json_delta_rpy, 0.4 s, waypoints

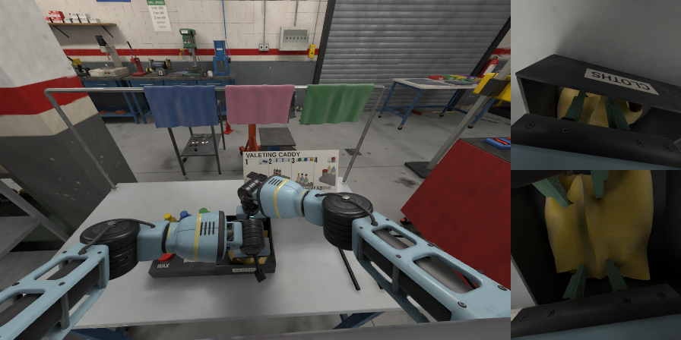R 506 -12 823, -7 -1 -100, 0 100 -1, 35. L 394 -7 827, 20 0 -98, -1 100 0, 36. Base. Camera 99 -4 1454, 79 -4 -62, -5 -100 0

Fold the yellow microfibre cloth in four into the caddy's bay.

{"right": {"position": {"x": -0.4, "y": -8.0, "z": -0.8}, "rotation": {"roll": 0.1, "pitch": 0.2, "yaw": 0.0}, "grip": 0.42}, "left": {"position": {"x": -0.4, "y": -7.4, "z": -0.6}, "grip": 0.41}}
